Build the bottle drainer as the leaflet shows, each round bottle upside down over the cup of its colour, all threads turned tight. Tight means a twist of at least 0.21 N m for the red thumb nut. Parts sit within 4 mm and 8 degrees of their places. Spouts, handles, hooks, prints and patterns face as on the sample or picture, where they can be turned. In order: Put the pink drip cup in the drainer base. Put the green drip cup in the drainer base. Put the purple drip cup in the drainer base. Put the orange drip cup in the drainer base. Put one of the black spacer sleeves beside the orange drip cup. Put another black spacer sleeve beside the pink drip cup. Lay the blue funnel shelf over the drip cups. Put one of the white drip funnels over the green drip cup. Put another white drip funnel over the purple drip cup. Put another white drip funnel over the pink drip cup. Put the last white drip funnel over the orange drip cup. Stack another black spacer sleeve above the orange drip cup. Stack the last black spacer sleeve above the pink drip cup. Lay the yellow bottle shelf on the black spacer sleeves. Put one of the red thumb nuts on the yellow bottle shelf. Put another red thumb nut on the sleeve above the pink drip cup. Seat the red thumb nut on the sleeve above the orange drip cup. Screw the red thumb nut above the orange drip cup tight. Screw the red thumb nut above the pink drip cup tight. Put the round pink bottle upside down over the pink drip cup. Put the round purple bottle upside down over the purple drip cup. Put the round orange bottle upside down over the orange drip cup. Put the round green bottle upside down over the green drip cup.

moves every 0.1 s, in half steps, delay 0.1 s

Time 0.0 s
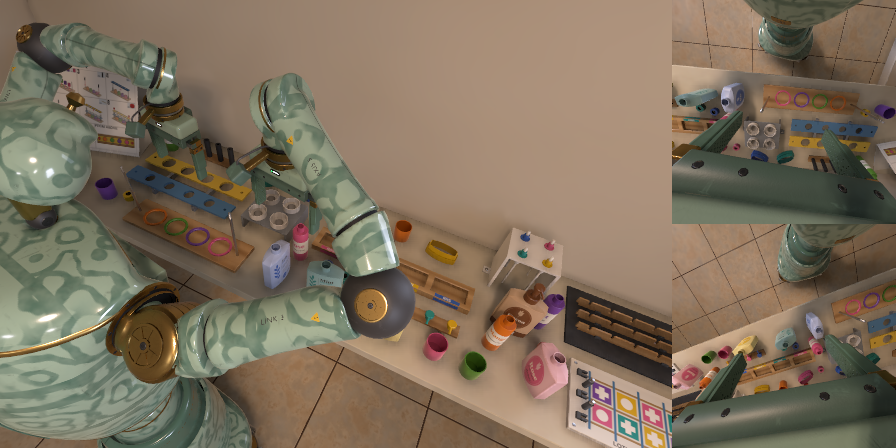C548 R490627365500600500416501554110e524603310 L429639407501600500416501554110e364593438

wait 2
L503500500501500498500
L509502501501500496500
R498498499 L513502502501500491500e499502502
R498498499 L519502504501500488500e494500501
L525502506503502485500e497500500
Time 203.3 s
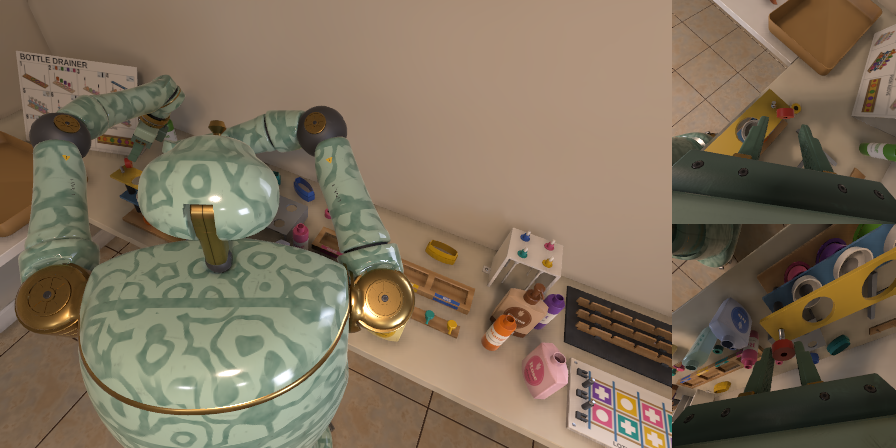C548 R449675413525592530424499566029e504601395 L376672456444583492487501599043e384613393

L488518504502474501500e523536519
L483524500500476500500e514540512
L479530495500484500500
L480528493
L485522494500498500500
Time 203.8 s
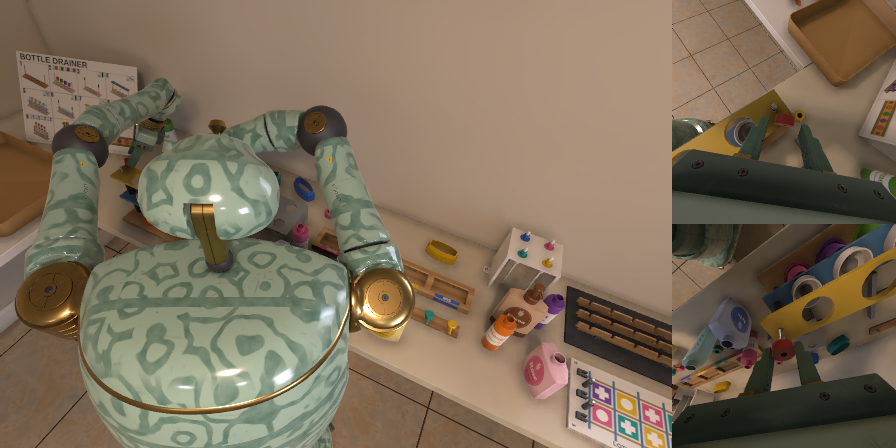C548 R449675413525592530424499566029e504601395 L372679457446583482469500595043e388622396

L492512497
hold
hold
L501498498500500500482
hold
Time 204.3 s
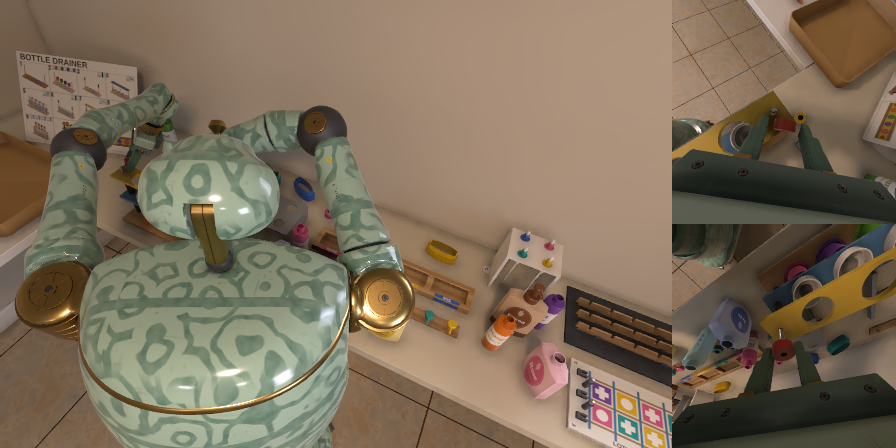C548 R449675413525592530424500566029e504601395 L370681456447583482469500595038e386623396

hold
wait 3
L498486499
L498470499
L500454497503500495500
L501448496509498487500
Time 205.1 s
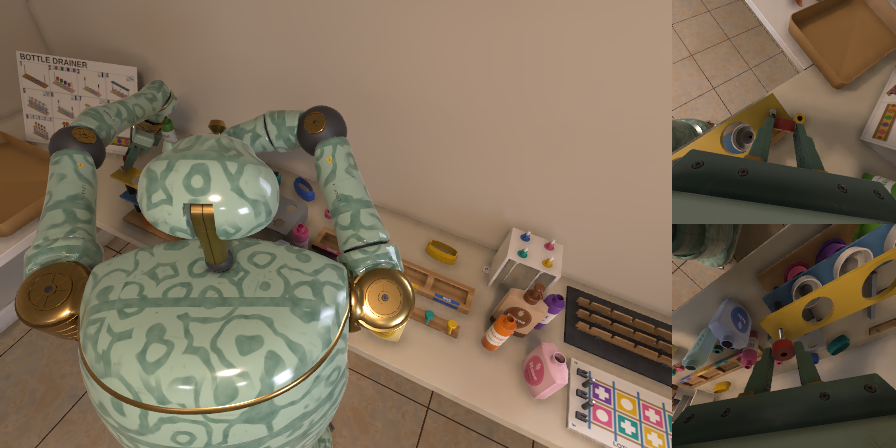C548 R449675413525592530424500566029e504601395 L370678456447583482469500595029e387622396

L499464494515496476500
L497486493520496468500
R498500499 L496496495526494460500
L497498493528492454500
L499496492529492452500
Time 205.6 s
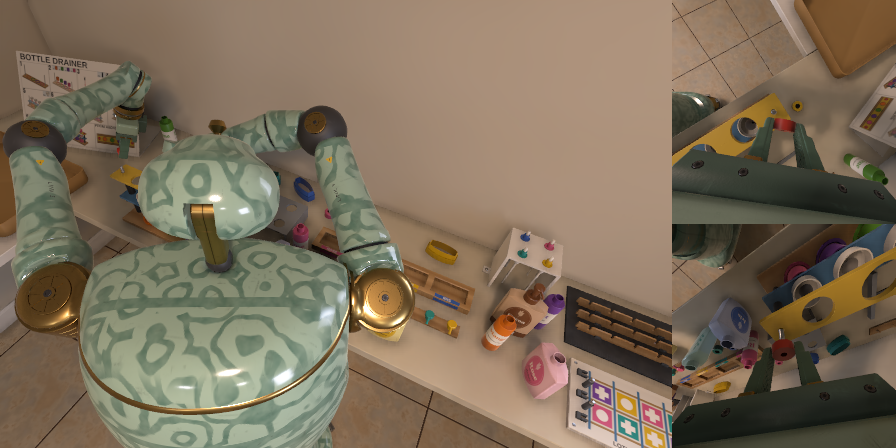C548 R449675413525592530424499565029e504601395 L370670455468595495465493593029e371616387

L500494493529494452500
L499494494526494450500
L499494494524494449500
L500494493523492450500
L500492493523494450500
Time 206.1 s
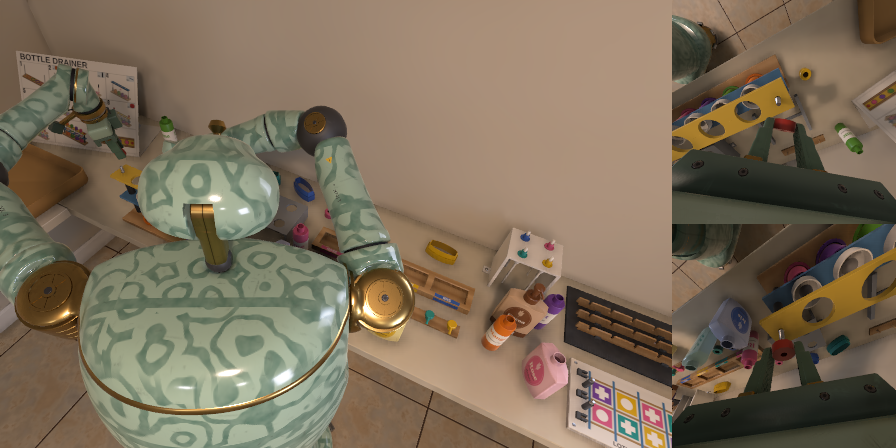C548 R449675413525592530424499566029e504601395 L369669454513597520454488588029e351624372

L500490493523494447500
L499488492520496448500
L497492493519496450500
L497498493518496451500
L497514493515496459500
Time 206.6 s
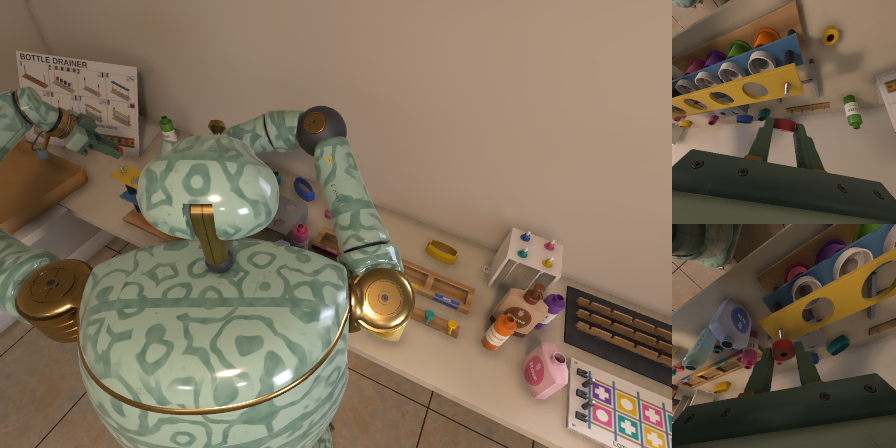C548 R449675413525592530424499565029e504601395 L369666452553575540445495583029e341635358

L496530495512498469500
L498536496506498482500
L500530497502500494500
L501516498
L503506500500500500500
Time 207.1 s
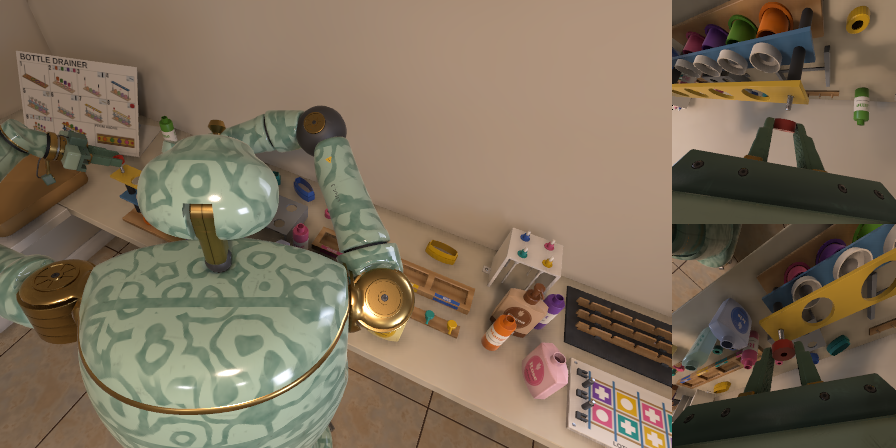C548 R448675413525592530424500566029e504601395 L368672451568556547443501582029e339642353

hold
hold
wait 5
L498506499
L497514498502500501500
L498516499
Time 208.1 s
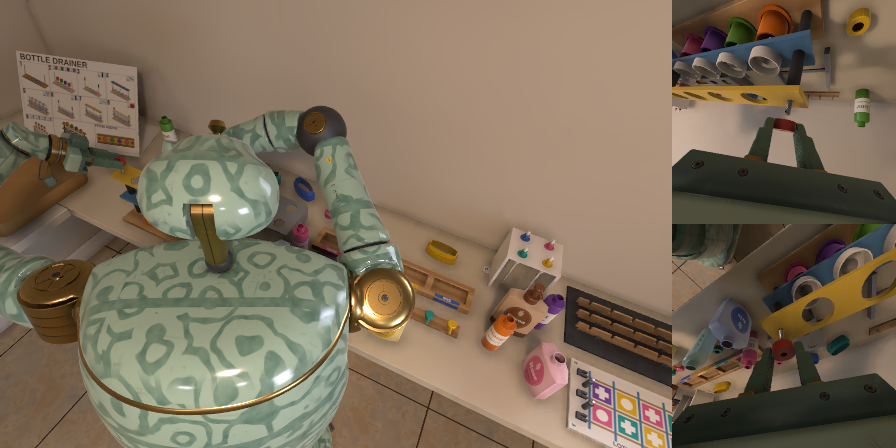C548 R449675413525592530424500566029e504601395 L368674451568556547443501582029e339643353

L501514498
L501508498
hold
hold
hold
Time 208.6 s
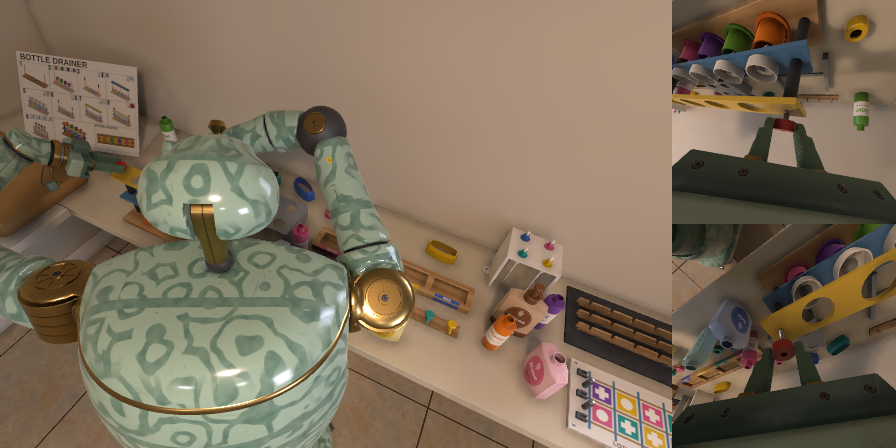C548 R449675413525592530424500566029e504601395 L368677451568556547443500582029e339644353

L501504498
L501508498
L500510500
L500510500
L501506498
hold
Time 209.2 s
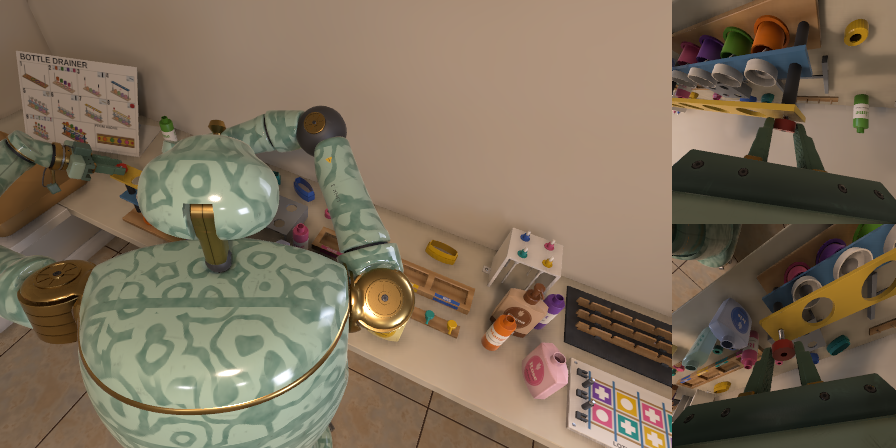C548 R449675413525592530424500566029e504601395 L368679451568556547443500582029e339645353

hold
R500508500504500498500
R498516499505500496500
R500520497504500498500
R501516498
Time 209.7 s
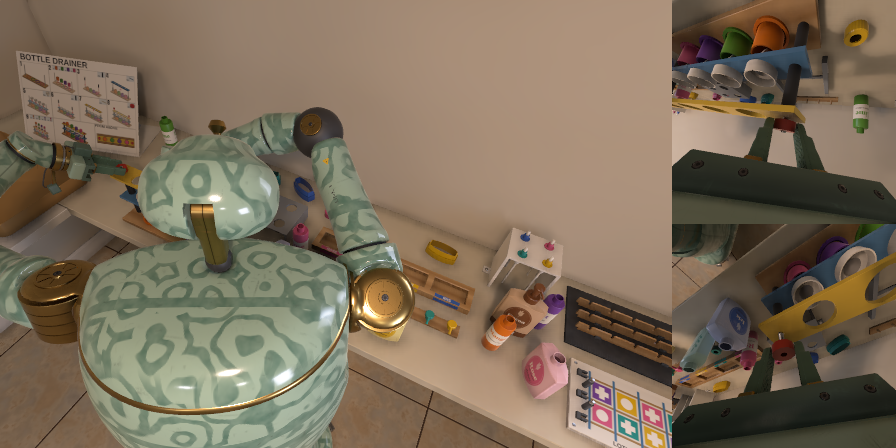C548 R448677413527591532424499566029e502602395 L368679451568556547443500582029e339645353

R501508498
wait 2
R501506498
R503504500
R503502500
R504502498
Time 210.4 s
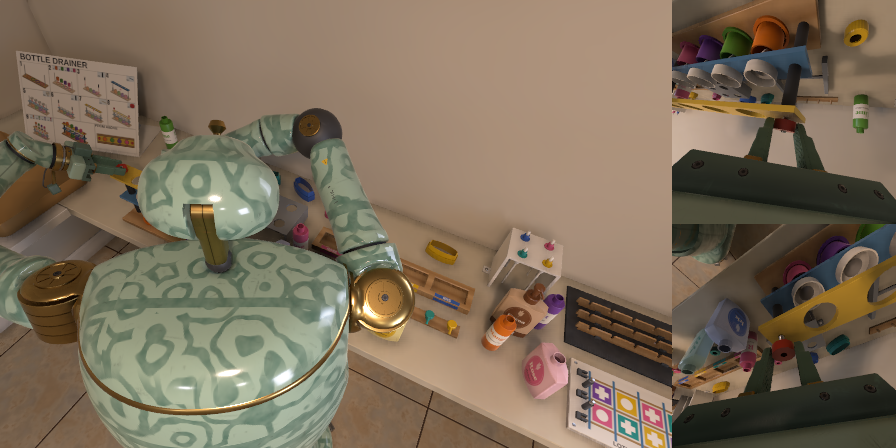C548 R448678413527591533424499565029e502602395 L368679451568556547443500582029e339645353

R504502501
hold
hold
R499502502
hold
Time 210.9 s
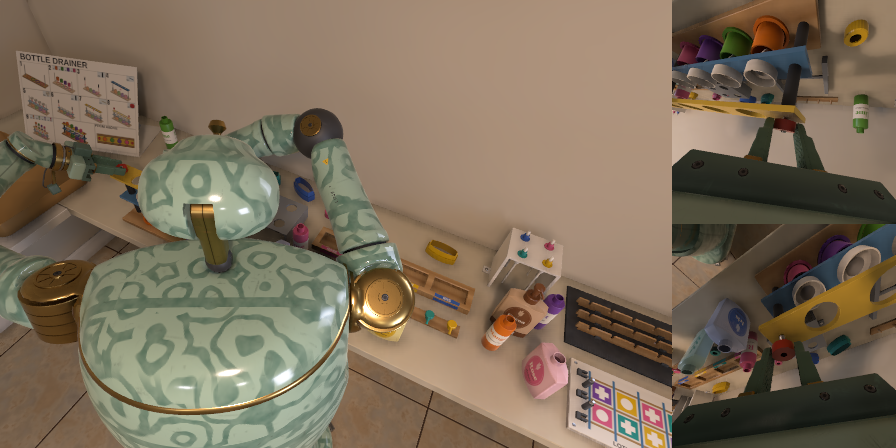C548 R449679413527591532424499565029e502603395 L368679451568556547443500582029e339645353

R497498500
R497498498
hold
R495498497
R496498495
R499498494
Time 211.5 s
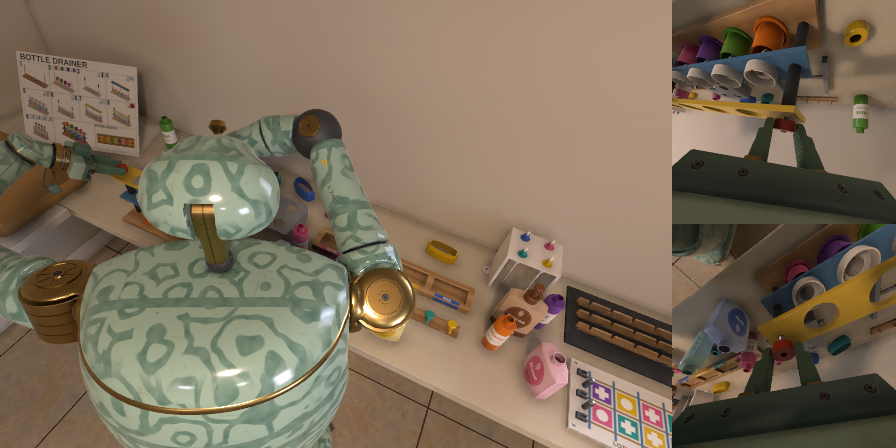C548 R449679413527591532425499566029e501603395 L368679451568556547443500582029e339645353

R499498494
R501498496
hold
R500498497
R498500499
hold
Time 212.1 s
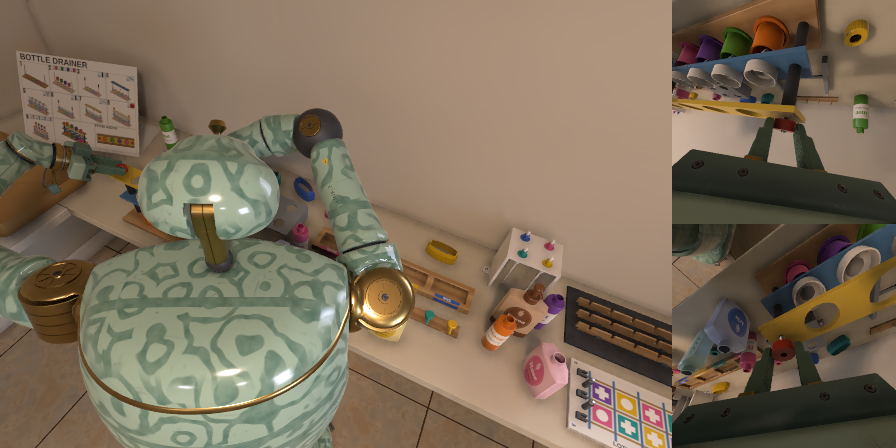C548 R449679413527591533424499565029e502603395 L368679451568556547443500582029e339645353

R498502499
hold
hold
hold
R500504497
R500510497
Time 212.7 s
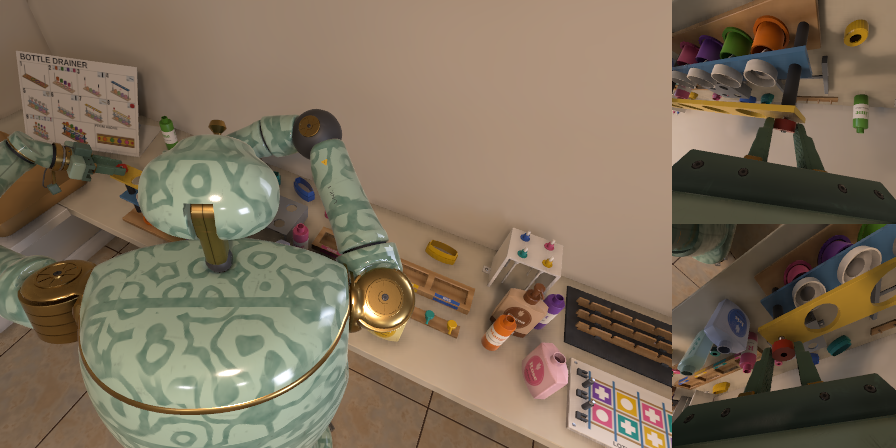C548 R449679413527591532425499566029e502603395 L368679451568556547443500582029e339645353

R500512497
R498510499
R498506499
hold
R500500497
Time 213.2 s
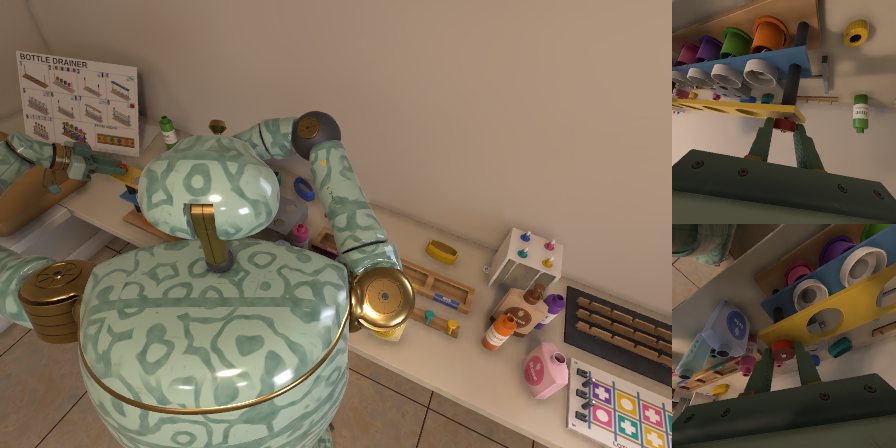C548 R449682413527591532425499566029e501605395 L368679451568556547443500582029e339645353

hold
R500498497500500500511 L501500498499500502512
hold
hold
R500500500
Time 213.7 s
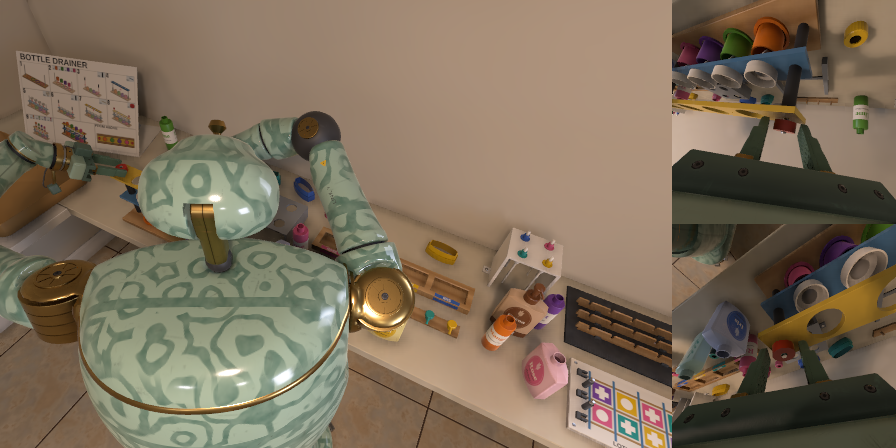C548 R449682413527591532425499566040e501605395 L368680451568557547443500582041e339645353

R500500500
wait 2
R501484498 L500486500
R501470498499498502500e510490500 L500472500
R501456498492494504500 L501460498493496503500
R500452500486488510503 L501454498485490507503
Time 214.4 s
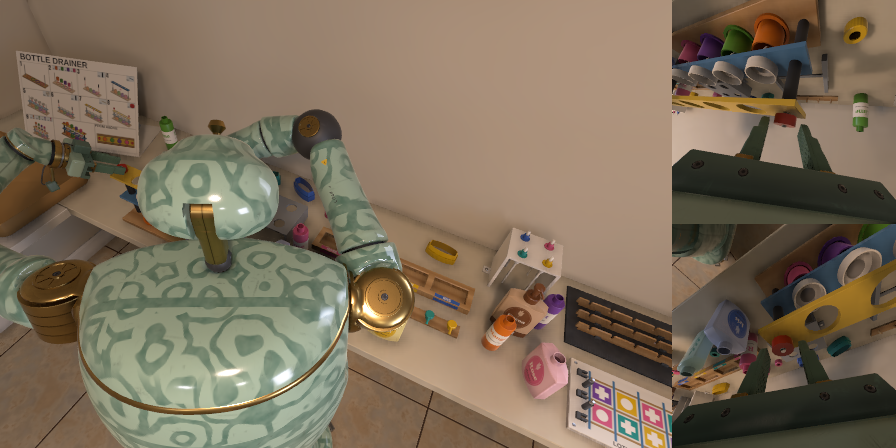C548 R448679413526591532424499565040e502603395 L368677451568557547443500582041e339644353

R498466499477482515500 L502468501477484511500
R500484497467476518500 L503486500468480514500
R500494497466474520500 L502498501461476517500
R500496497468476521500 L502500501460474518500
R501496496477482515500 L501498498459472520500
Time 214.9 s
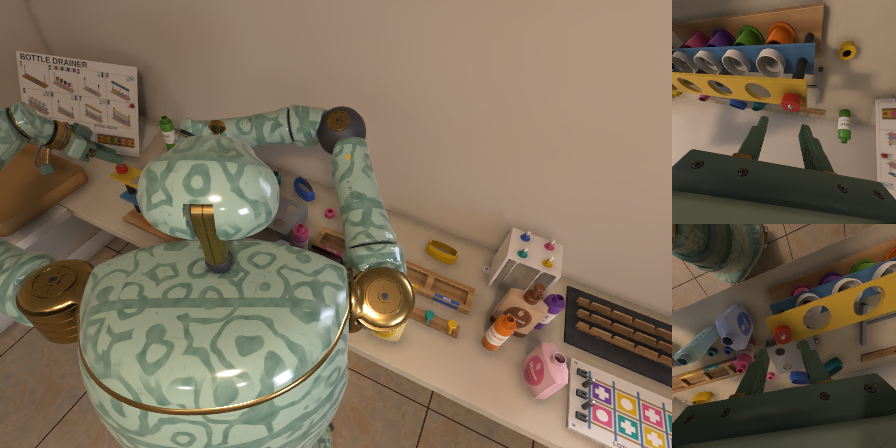C548 R448671413509599513413501550043e514604400 L368671451553574540430513570044e340637357

R500496497486488510500 L500498497459468523500
R500498497492494504500 L497496498464466523500
L497496498467466526500
L500496497469466527500
L500496497469466527500e541460542
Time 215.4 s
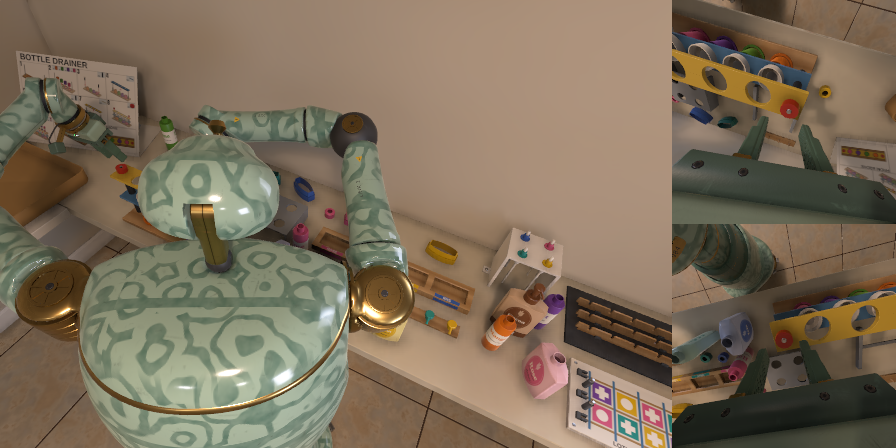C548 R448671412500600500409500541043e519608402 L368671451526594522410516540044e347628368

L500494497473468525500
L498494499478472521500
L500496497484482516500
L501496498490490510500
L501498498
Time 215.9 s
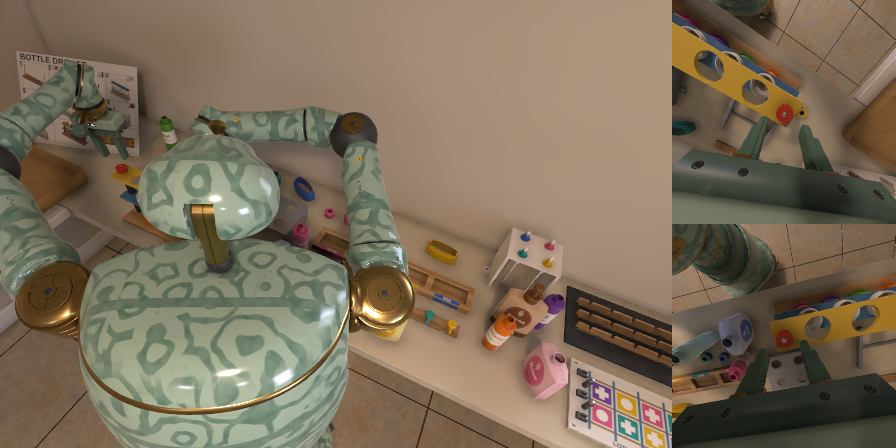C548 R448671412500600500409500541043e519608402 L367670450503600502401503511044e357620378

L500500497499498502500
hold
hold
hold
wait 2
R500508500 L503508500
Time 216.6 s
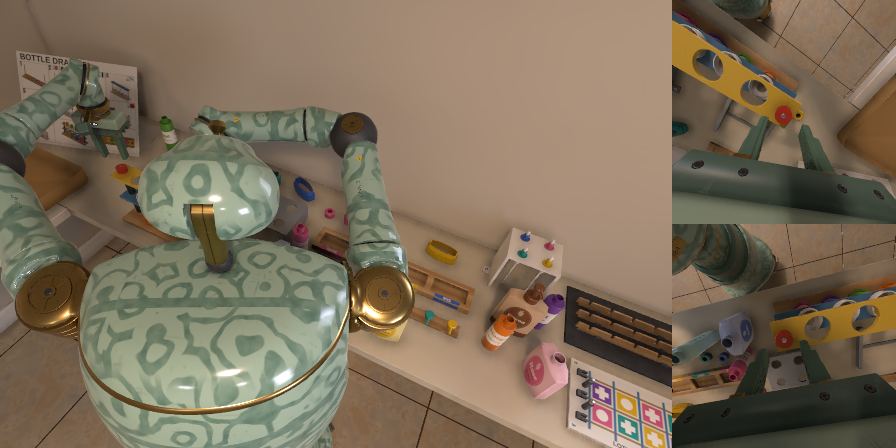C548 R448671412500600500409500541043e519608402 L367670450501600500400501509044e358620379

R500520500 L503522500
R501538498 L502538501
R501548498 L500548500
R498540499 L501542498
R498526499 L501526498
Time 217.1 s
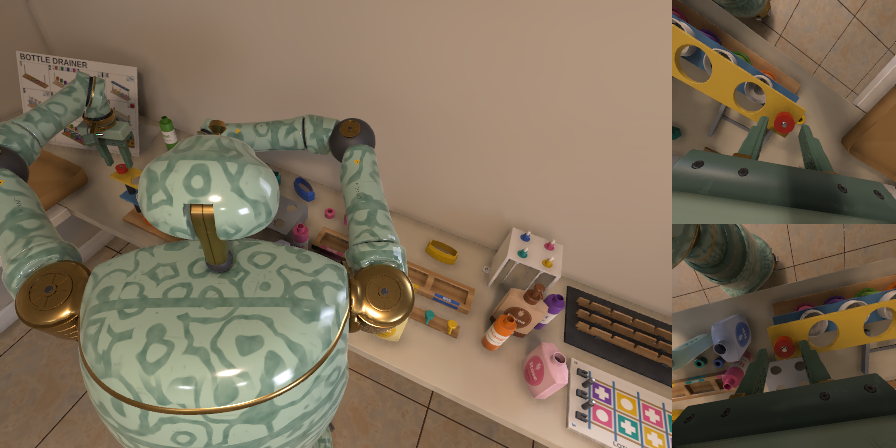C548 R448679412500600500409501541043e519612404 L367679451501600500400501509044e358624379

R501512498 L501512498
hold
hold
R501498498500500500472 L501500498500500500471
hold
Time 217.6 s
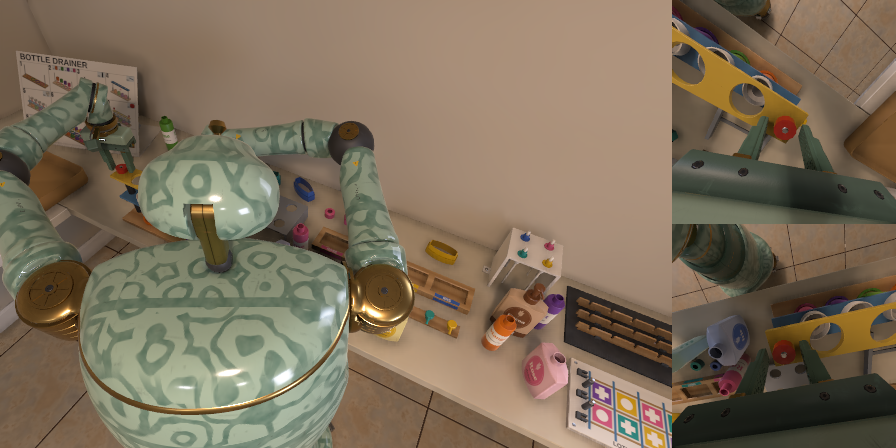C548 R448682412500600500409500541043e519614404 L368681451501600500400501509044e357626379

L498498499
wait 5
L504496498
hold
hold
R503498500500526500500 L504496498498530499500
R503500500500552500500 L504496498498564499500
R503500500500568500500 L504496498500586500500
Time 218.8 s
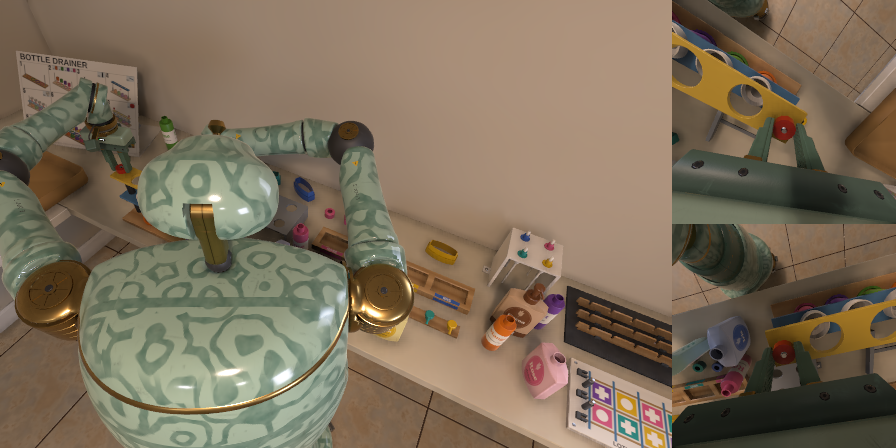C548 R448682412501600500412501548028e519614404 L367681451500600500402500517029e357626379

R501500498500578500500 L503496500500596500500
R501500498500582500500 L501496498500602500500
R503500500500584500500 L501496498500604500500
R504500498501584498500 L501496498500602500500
R504500498501584498500 L503496500500604500500
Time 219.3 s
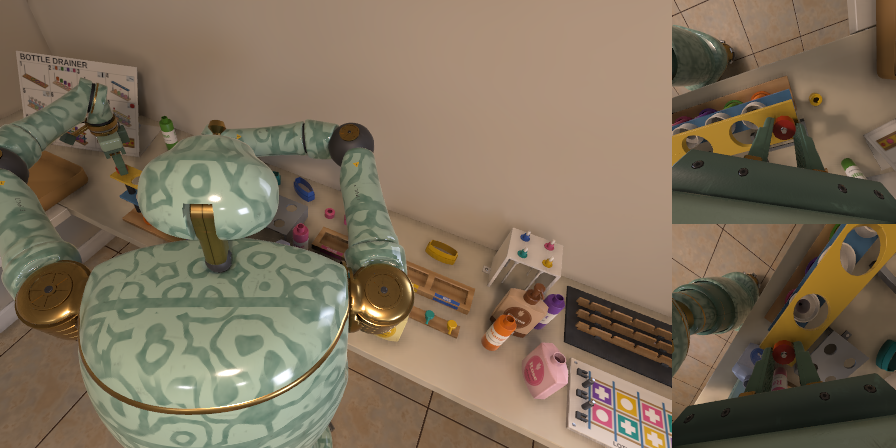C548 R448682412500600499466501594028e519615405 L368681451501600500452500588029e357624379

R504500498500584500500 L503496500500604500500
R504500498500582500500e499514504 L503496500500602500500
R502500497501584498500 L502496501500602500500
R502500497500584500500 L502496501500604500500
R502500497500584500500 L502496501502604501500
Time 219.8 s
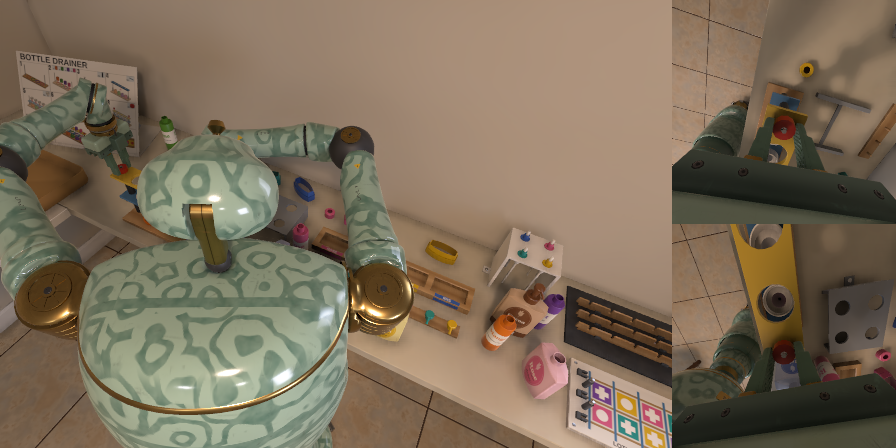C548 R448682412500600500543500590028e520618406 L368681450501600500545499589029e358623379

R502500497500584500500 L502496501502602501500
R502500497500584500500 L502496501502602501500
R504500498500584500500 L502496501502604501500
R504500498500582500500 L502496501502604501500
R504500498498582499500 L503496502502604501500
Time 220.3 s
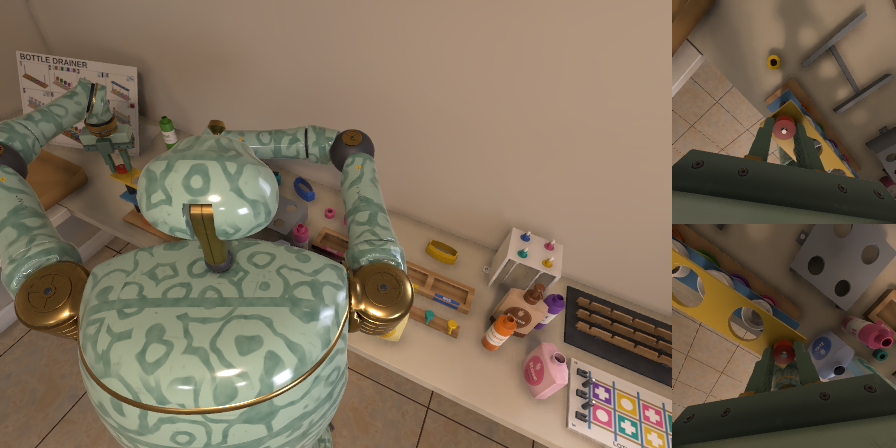C548 R448682412500600500595500532028e520620406 L367682450501600499599499512029e358622379

R502500497498584499500 L503496502502604501500
R502502497500584500500e502522504 L503496502502604501500
R502502497500584500500 L503496502502604501500
R502502497498584499500 L503496502503604500500
R502502497498584499500 L504496501503604500500
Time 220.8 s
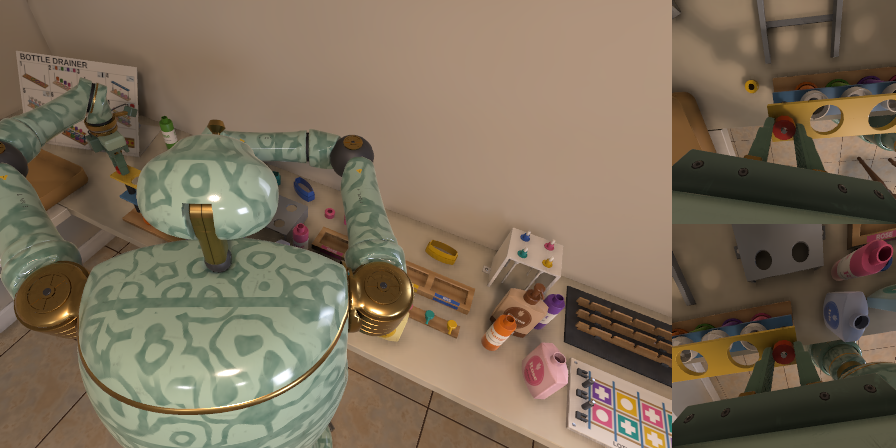C548 R448682412500600500590500456028e520624407 L367682450501600499565499424029e359621379

R502502497500584500500 L504496501503602500500
R502502497500584500500 L504496501502602501500
R504502498498584499500 L504496501502604501500
R504502498500582500500 L504496501501604498500
R502502497500582500500 L504496501501602498500
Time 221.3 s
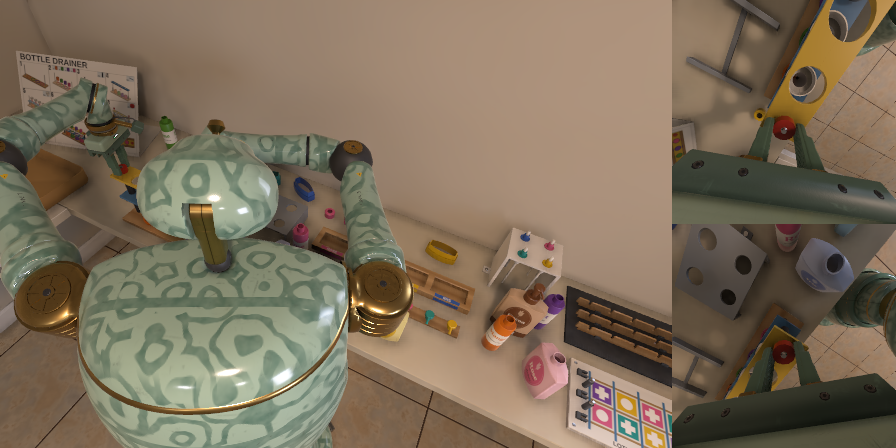C548 R448682412500600500531500405028e520628408 L367682450500600500474500403029e359620379

R502502497500574500500 L504496501500590500500
R502502497500560500500 L504496501500574500500
R504502498500534500500 L503496500501544498500
R504502498500512500500
hold
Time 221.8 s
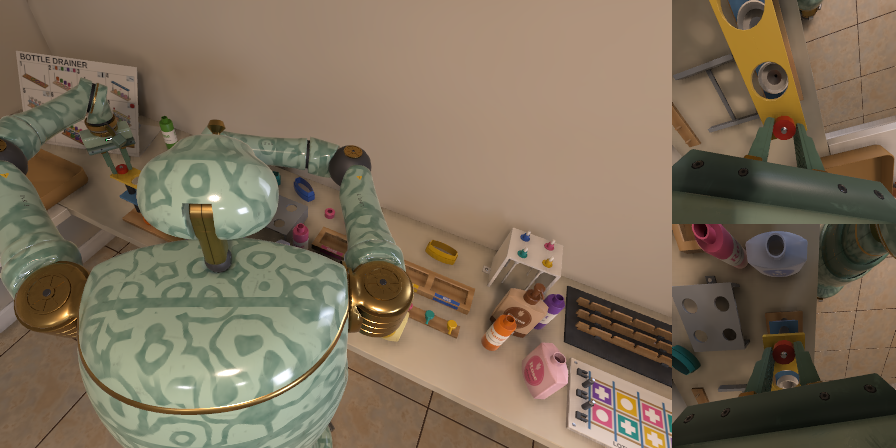C548 R448682412500600500473500404028e520631408 L367682451501600500416501445029e359620379

hold
R504502498500500500510 L503496500500500500510
hold
hold
hold
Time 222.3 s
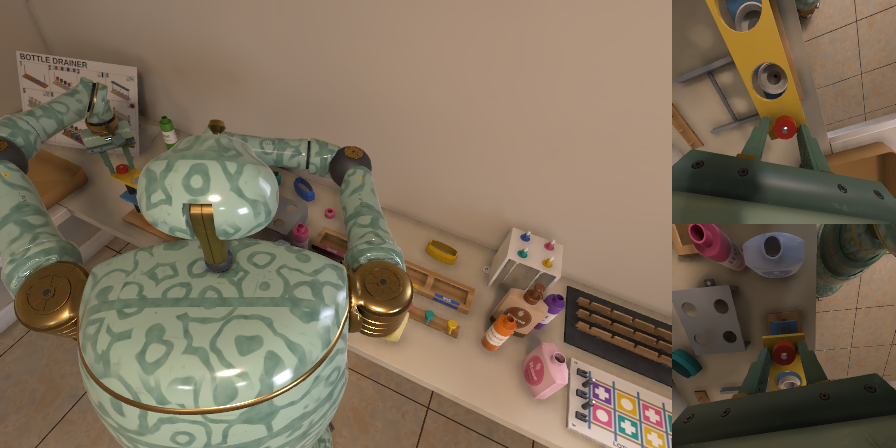C548 R448682412500600500471500404038e520632408 L368681451501600499416500446039e359619380

R498498499500482500500 L501500498501482498500
R498498499500452500500 L501500498501452498500
R501498498500424500500 L501498498500426500500
R501498498500406500500 L498498499500406500500
R500500500500396500500 L500500500500394500500
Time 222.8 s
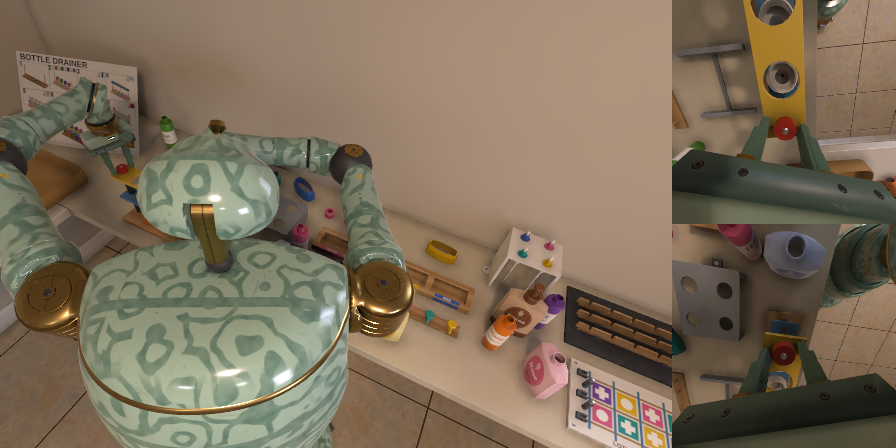C548 R448682412500600500504500400038e520629408 L368681451501600500437501422039e359620379

R500500500500394500500 L501500498500394500500
R500498500500392500500 L501498498500394500500e500496500
R501498498500392500500 L500498497500392500500
R500498497500394500500 L501498498500394500500
R501498498500392500500 L501500498500392500500
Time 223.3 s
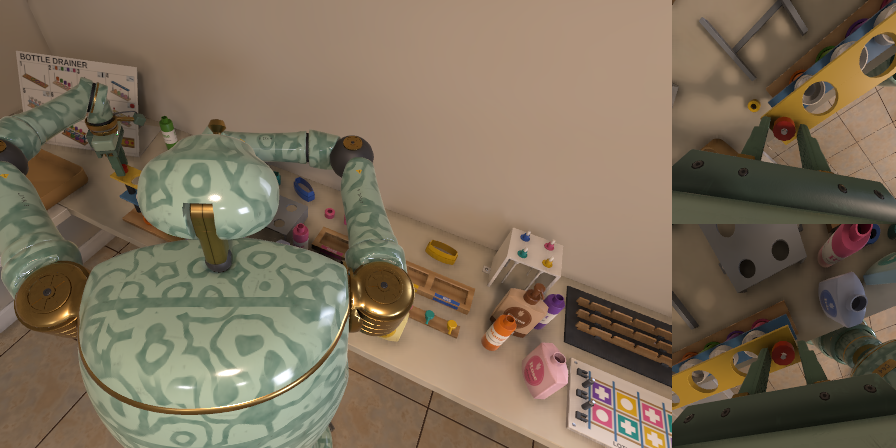C548 R448682412501600500586499450038e520624407 L368681451501600500532499405039e359620379

R500498500500392500500 L500498500500392500500
R500498500500394500500 L500498500500394500500
R501498498500394500500e501492498 L501500498500394500500
R501500498500394500500 L500500497502394501500
R500500500499392502500 L500500497502392501500
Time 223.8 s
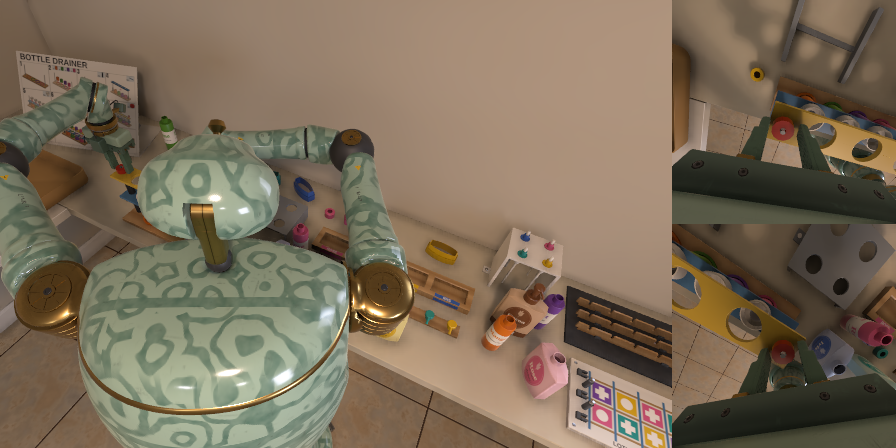C548 R448682412501600500588499547038e520620406 L368681451501600500597499477039e359621379

R498498499500394500500 L501498498501392498500
R500498500500394500500 L500498500501392498500
R501498498500392500500 L500498500500394500500
R501500498500392500500 L501500498498394499500
R501500498500394500500 L501500498500394500500
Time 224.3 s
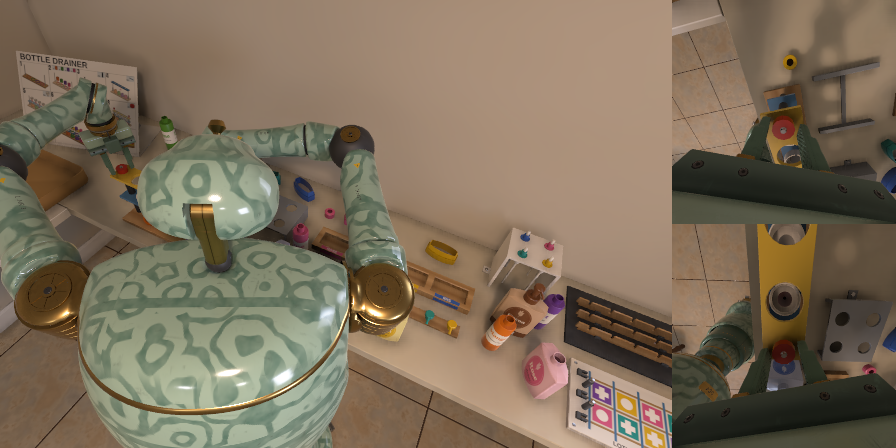C548 R448682412500600500506500600038e519616405 L368681451501600500571499571039e358623379

R500498500500394500500 L501498498500392500500
R498498499500394500500 L501498498500392500500
R501498498500392500500 L500500500500392500500e502500501
R501498498500392500500 L500500500500392500500
R501498498500394500500 L501498498500394500500
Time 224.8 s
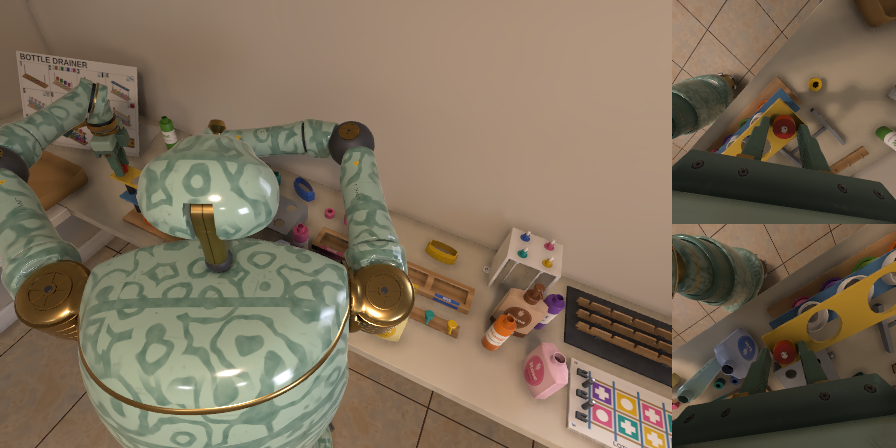C548 R448682412500600500419500558038e519614404 L368681451501600500477500597039e358624379

R500500500500392500500 L501500498500394500500
R500500500500392500500 L500500497501394498500
R501500498500394500500 L501498498501392498500
R500498497501402498500 L500498497498400499500
R500498500501414498500 L501498498498414499500
